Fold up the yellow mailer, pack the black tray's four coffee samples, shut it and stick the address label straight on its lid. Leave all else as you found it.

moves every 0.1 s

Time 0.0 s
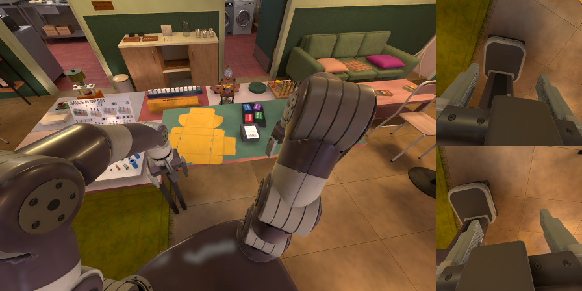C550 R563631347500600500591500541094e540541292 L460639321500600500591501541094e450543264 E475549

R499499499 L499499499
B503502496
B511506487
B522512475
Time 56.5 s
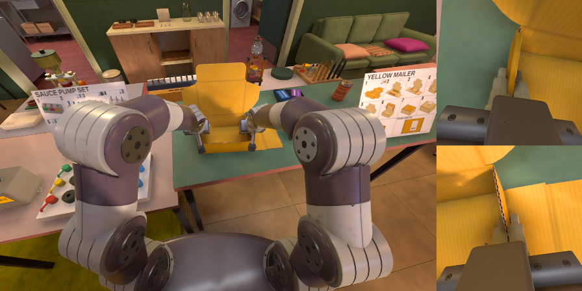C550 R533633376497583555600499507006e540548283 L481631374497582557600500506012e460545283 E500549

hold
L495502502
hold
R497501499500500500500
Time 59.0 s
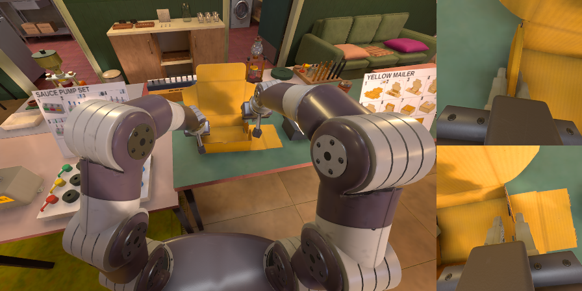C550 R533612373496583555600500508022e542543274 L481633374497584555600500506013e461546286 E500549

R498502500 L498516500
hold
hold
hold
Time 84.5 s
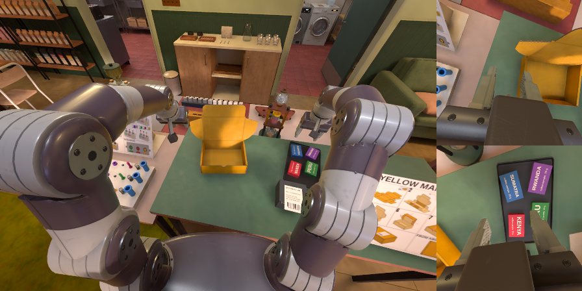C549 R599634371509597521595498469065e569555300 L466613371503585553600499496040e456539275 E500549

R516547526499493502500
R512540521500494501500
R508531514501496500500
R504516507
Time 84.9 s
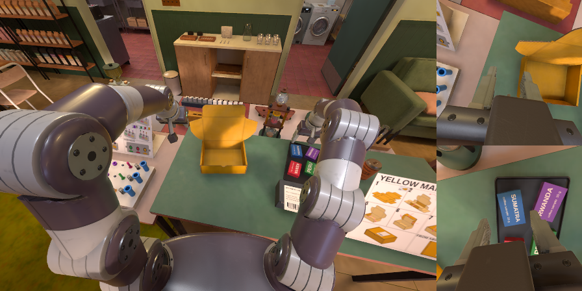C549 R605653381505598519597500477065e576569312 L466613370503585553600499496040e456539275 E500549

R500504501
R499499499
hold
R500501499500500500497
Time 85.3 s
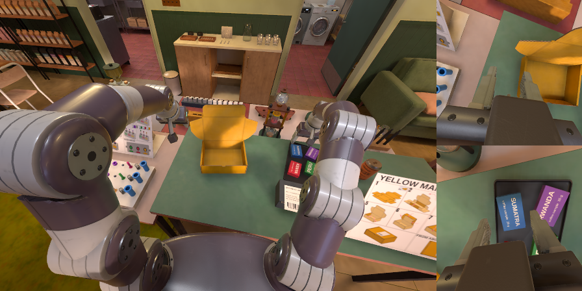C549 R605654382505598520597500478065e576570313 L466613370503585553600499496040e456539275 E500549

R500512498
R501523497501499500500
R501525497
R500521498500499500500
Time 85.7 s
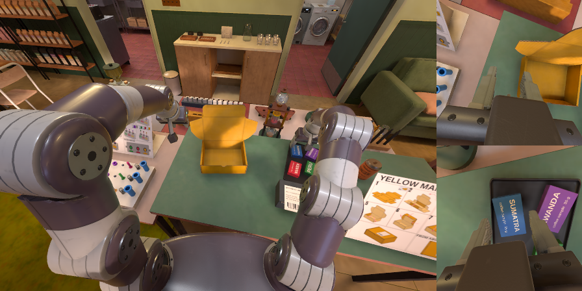C549 R606663381505598521598500478062e577573315 L466613370503585553600499496040e456539275 E500549

R499518499
R499515499
R499508499
hold
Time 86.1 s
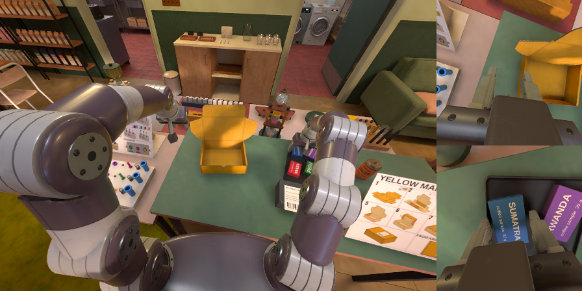C549 R605669381504598520598500479062e578577316 L466613370503585553600499496040e456539275 E500549

R500499499
hold
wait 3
R501498499
hold
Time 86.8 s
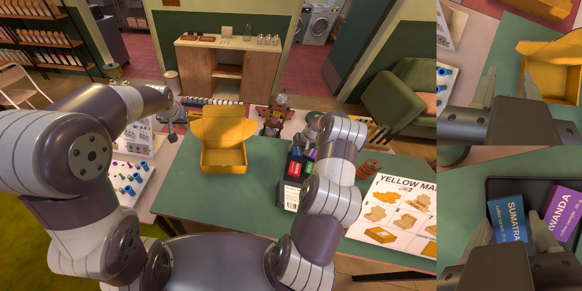C549 R606669381504598520598500479062e578576316 L466613370503585553600499496040e456539275 E500549

hold
hold
R498500500500500500497
hold
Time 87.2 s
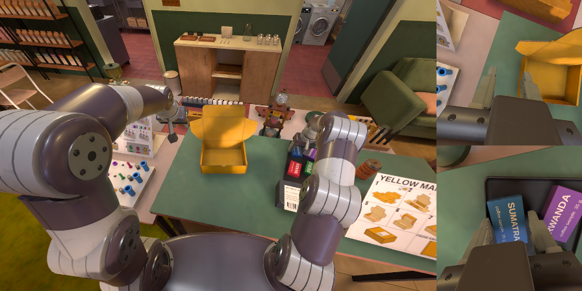C549 R606669381504598520598500479059e578577317 L466613370503585553600499496040e456539275 E500549

R498500500501501499497
hold
R499500499500500500497
hold
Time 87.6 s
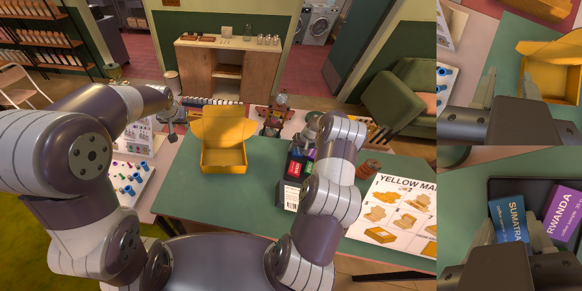C549 R605669381505598521598500479053e578576316 L466613371503585553600499496040e456539275 E500549

R500500499500500500497
hold
R500500499500500500497
hold
R500500499500500499497
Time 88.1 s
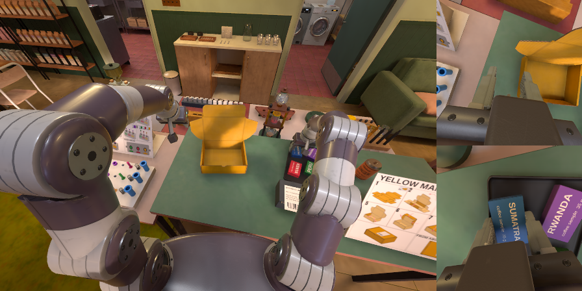C549 R606669381504598521598500478050e578577317 L466613371503585553600499496040e456539275 E500549

hold
hold
R498484499500499500497
R494469499500498501500
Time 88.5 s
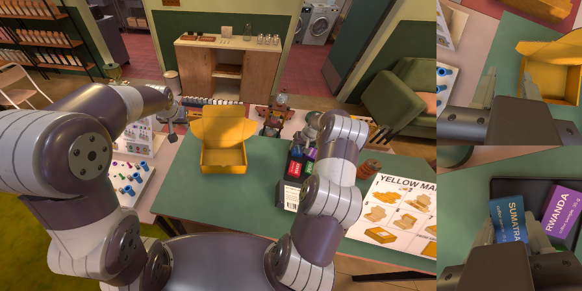C549 R605665381504598521598500479049e578575316 L466613370503585553600499496040e456539275 E500549

R477465498500495503500
R459470496500491505500
R448477494499489505500
R443483492498488502500
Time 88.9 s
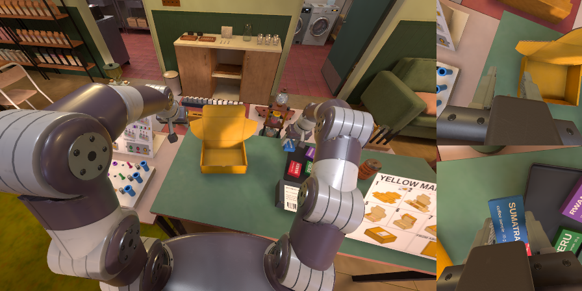C549 R587654379496598520600506493049e571566312 L466613371503585553600499496040e456539275 E500549

R442486489497489500500
R441488487497490498500
R441489485497492497500
R442489485498493496500
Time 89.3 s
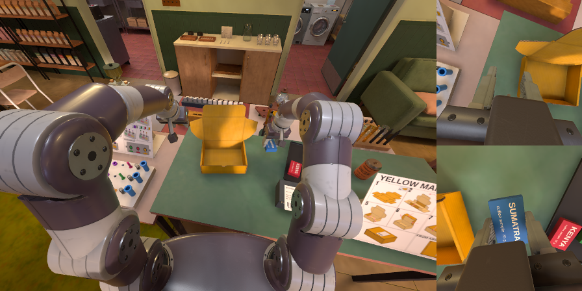C549 R561649374498599515600501506049e557558307 L466613370503585553600499496040e456539275 E500549

R442491486499494496500
R442492487499496496500
R441493490500498496500
R440494492502500498500
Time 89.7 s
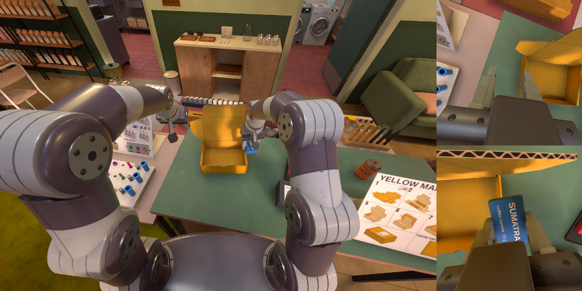C549 R536646370504599515599494511049e544554303 L466613371503585553600499496040e457539275 E500549

R440496495503502500500
R440498498503504501500
R439500500503506503500
R441505501503507505500
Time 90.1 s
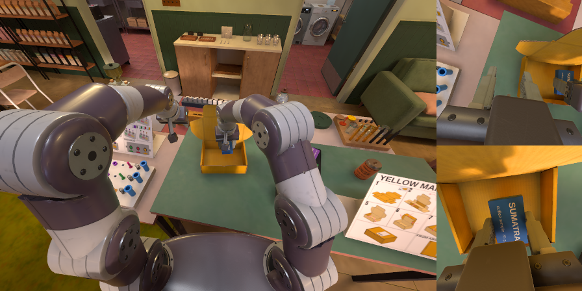C549 R510646369504598520600495504049e532556302 L466613371503585553600499496040e457539275 E500549

R455522500502506505500
R471539500501504504500
R486545500
R496541500
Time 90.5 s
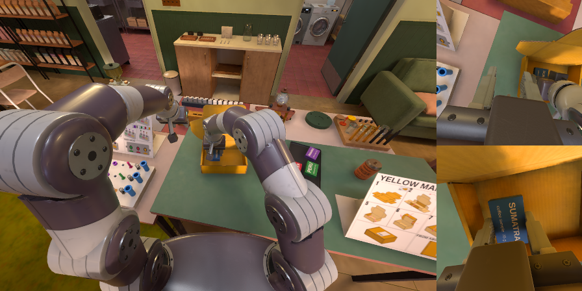C549 R499662370501598520600499498049e524565308 L466613371503585553600499496040e457539275 E500549

R500532499
R501521498
R500510499
R500503499
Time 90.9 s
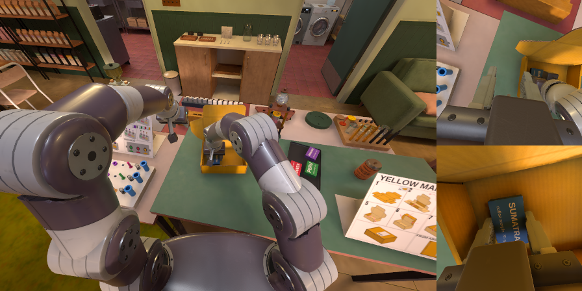C549 R499670370501598521600500499049e522569311 L466613371503585553600499496040e457539276 E500549

hold
hold
R500499500
hold
hold
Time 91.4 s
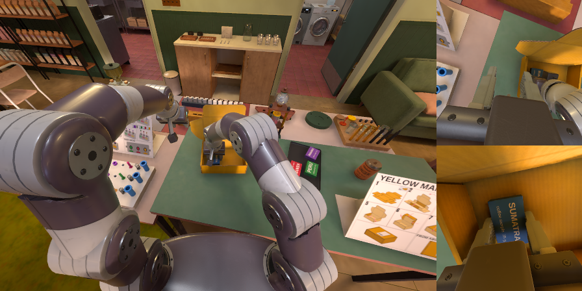C549 R499670370501598521600500499049e522569311 L466613371503585553600499496040e457539275 E500549

hold
R501500499500500500516
hold
R500499499
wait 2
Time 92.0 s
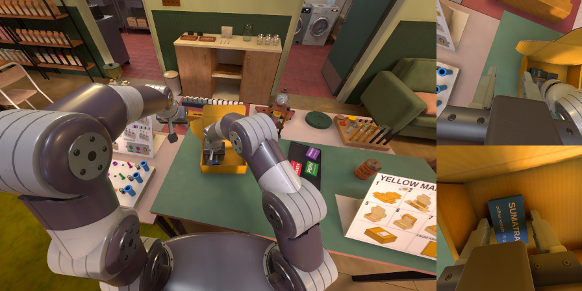C549 R499670370501598521600499499065e522570311 L466613371503585553600499496040e457539275 E500549

R501490499
R501477499
R503463499
R507452499500501500500
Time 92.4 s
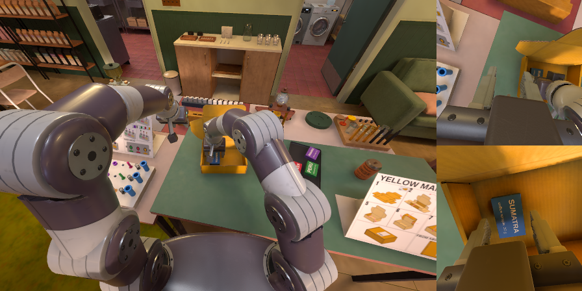C549 R499661370501598521600500499065e524565308 L466613370503585553600499496040e457539275 E500549

R524460499498503499500
R545478499496506498500
R558491500495508498500
R561496500495509498500
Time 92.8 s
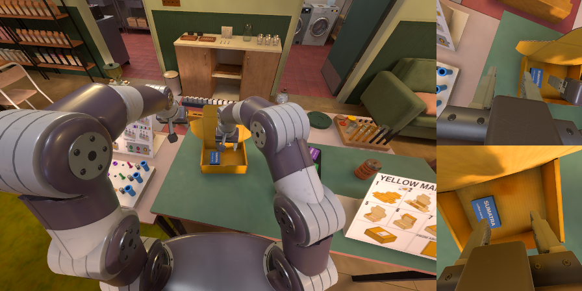C549 R516649370504599516600498491065e533558304 L466613371503585553600499496040e457539275 E500549

R561498499496510498500
R561499499497511498500
R562498499498512498500
R562499500499512499500
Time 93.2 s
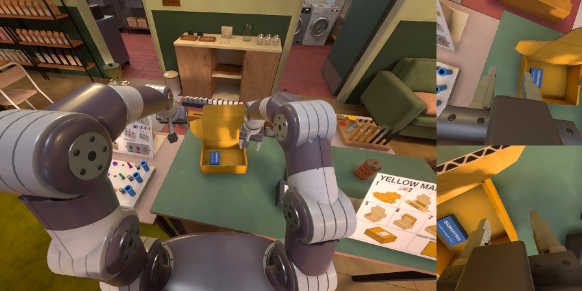C549 R542648370507599511597496475065e544556305 L466613371503585553600499496040e457539275 E500549

R562501501499512499500
R561501502499512499500
R561501503500511499500
R561501504501511498500
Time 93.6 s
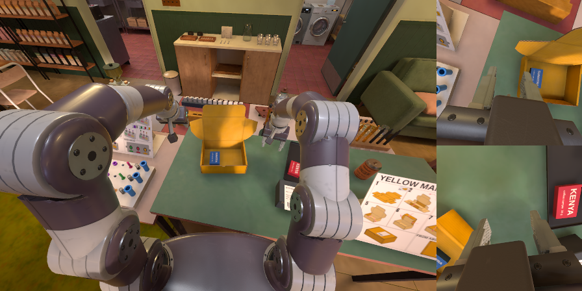C549 R569649371509599509591496459065e556558307 L466613371503585553600499496040e456539275 E500549

R561501505502511498500
R561502506503510499500
R561503506503509499500
R561503506504508499500
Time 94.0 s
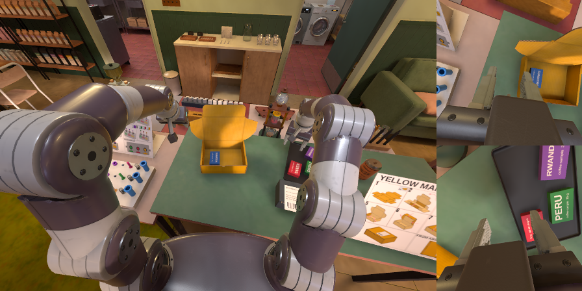C549 R595650373511599510583497445065e568563309 L466613371503585553600499496040e456539275 E500549

R559503506504507499500
R557504506504506499500
R548506505504504498500
R537510502503502498500
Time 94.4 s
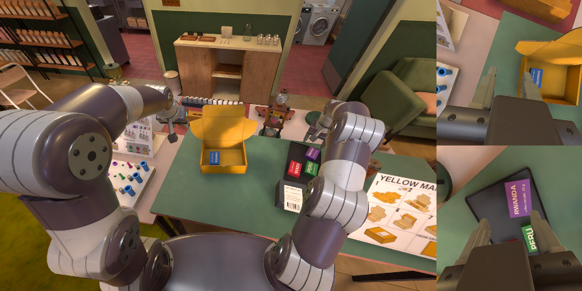C549 R619652376512598514578499438065e581571312 L466613370503585553600499496040e456539275 E500549

R522508501502502499500
hold
R501500499501500499500
hold
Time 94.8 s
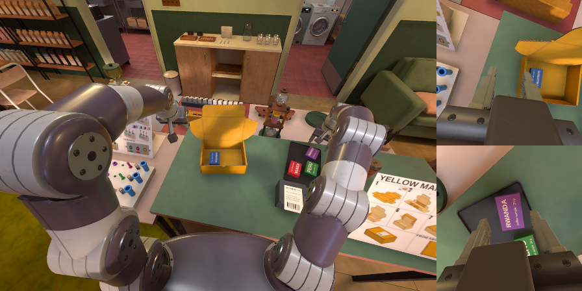C549 R625654376513598516578500437065e584574312 L466613370503585553600499496040e456539275 E500549

hold
R498513499500499500500
R497526499
R498526499500499500500
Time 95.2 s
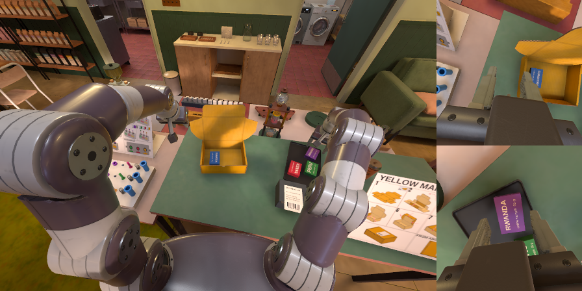C549 R625660376513598516578500438065e585576313 L466613371503585553600499496040e456539275 E500549

R499521499
R499518499
R499514500
R499508499
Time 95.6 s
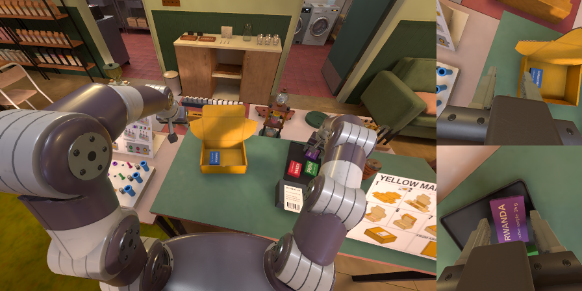C549 R625669377513598516579500438065e586581315 L466613370503585553600499496040e456539275 E500549

R499502499
hold
hold
hold
R500499499500500500497
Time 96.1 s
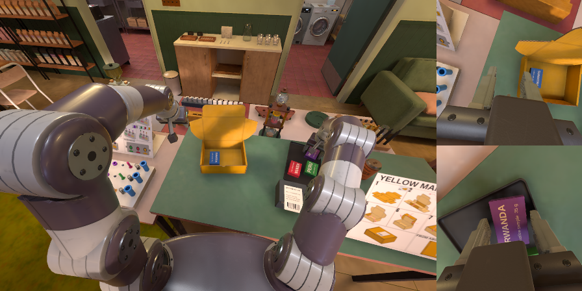C549 R625670377513598516579500438065e586581315 L466613370503585553600499496040e456539275 E500549

hold
R499498499500500500497
R499498499
R499499499500500500497
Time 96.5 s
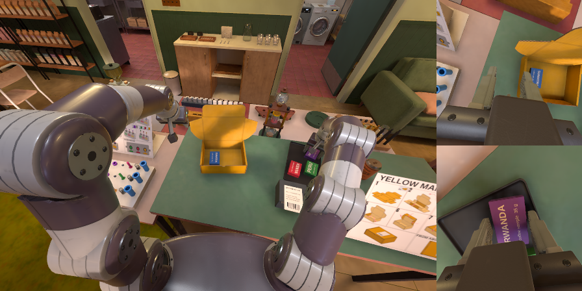C549 R625670376513598516579500438059e586581315 L466613370503585553600499496040e456539275 E500549

hold
R499498499500500499497
hold
R499499499500500500497
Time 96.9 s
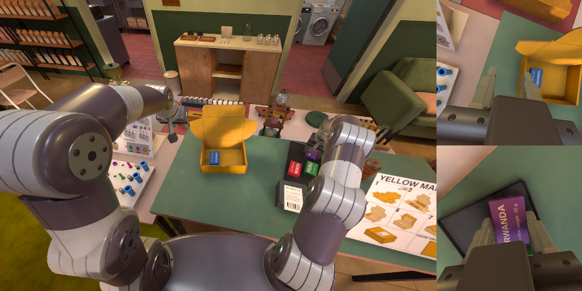C549 R625670376514598516579499438053e585581315 L466613370503585553600499496040e456539275 E500549

hold
R500499499500500500497
hold
R499499500501500500497
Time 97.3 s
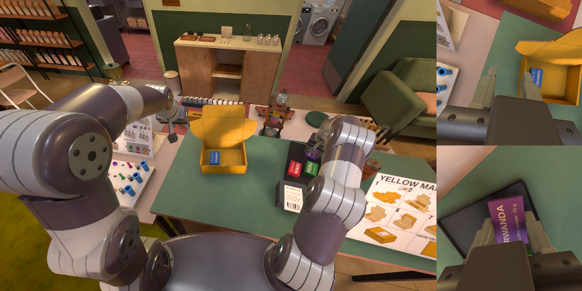C549 R625670376513598516579500438049e586581315 L466613370503585553600499496040e456539275 E500549

hold
R499499499500500500500
hold
R499497499
R498483499
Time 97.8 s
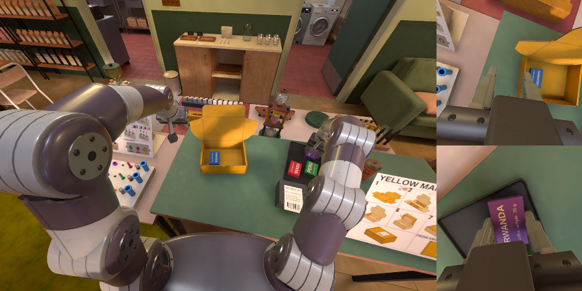C549 R624669376513598516579500438049e585581315 L466613370503585553600499496040e456539275 E500549

R494469499500499500500
R477467499499497501500
R459473497498495502500
R448481495498493503500
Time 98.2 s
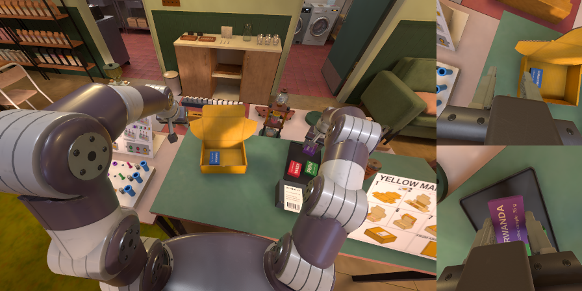C549 R615657376511598516581500442049e579571312 L466613370503585553600499496040e456539275 E500549

R443487494498492504500
R442489493497492504500
R441489492497492504500
R440490492498491505500
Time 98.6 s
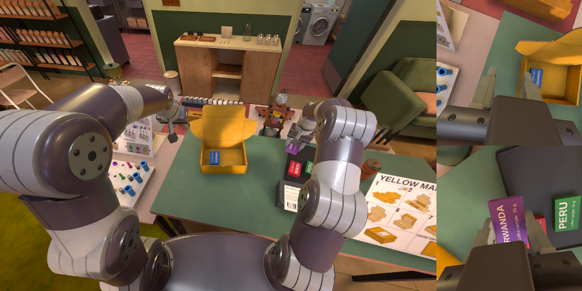C549 R590652374504599513588502452049e568563309 L466613370503585553600499496040e456539275 E500549

R441490493499490504500
R441491494499489503500
R440492495499489503500
R440493496500489502500
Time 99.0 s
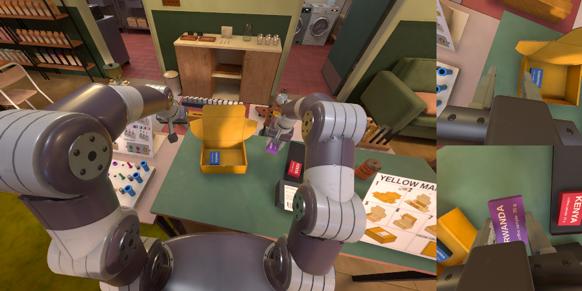C549 R564649371498599512594506466049e557558306 L466613371503585553600499496040e456539275 E500549

R440493496501488500500
R440495497502488499500
R440496497503488498500
R441498497504487497500
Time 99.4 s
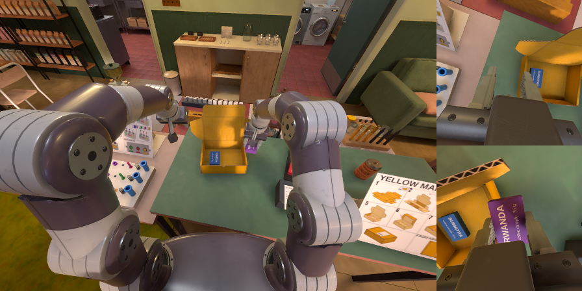C549 R538647371499599515599504484049e545555303 L466613371503585553600499496040e457539275 E500549

R444502496505488497500
R456519496504491497500
R472537497503494498500
R487544499
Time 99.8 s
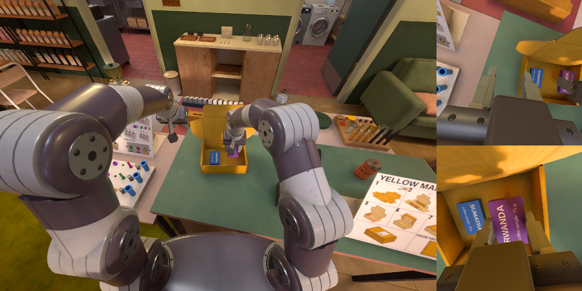C549 R519655370501598520600499498049e535559305 L466613371503585553600499496040e457539276 E500549

R497541499
R500532498
R500521498
R500510499
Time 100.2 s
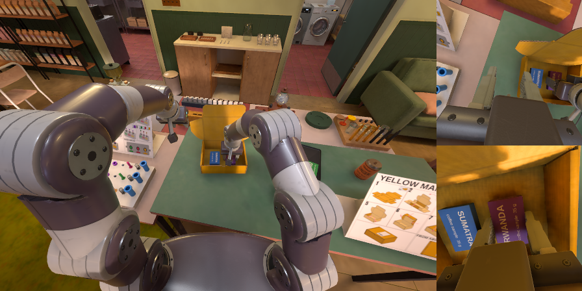C549 R518670369501598520600499498049e533566310 L466613370503585553600499496040e457539275 E500549

hold
R501501499
hold
R500499499
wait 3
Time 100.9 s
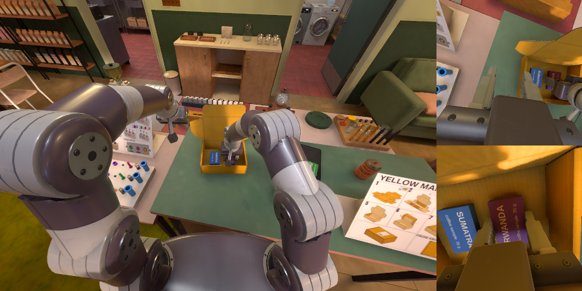C549 R518670370501598521600500498049e533566310 L466613371503585553600499496040e457539275 E500549

R501499500500500500513
hold
R500499499
hold
hold
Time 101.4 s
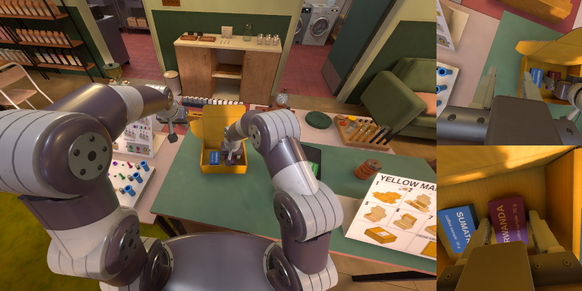C549 R518670370501598521600500498062e533566310 L466613371503585553600499496040e457539275 E500549

hold
hold
R500488499
R501474499
R505460498
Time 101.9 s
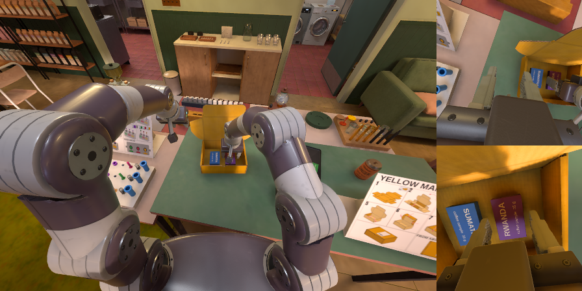C549 R518662369501598521600500498062e533563308 L466613370503585553600499496040e457539275 E500549

R511451497499502501500
R529463494498506501500
R550483490497509501500
R560496488497510501500
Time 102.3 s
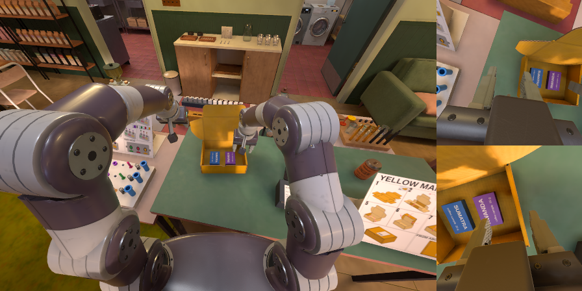C549 R534650366501598518599502489062e541555301 L466613371503585553600499496040e457539276 E500549

R562500488498511500500
R562501487499511499500
R562502486499510498500
R563502487500510498500
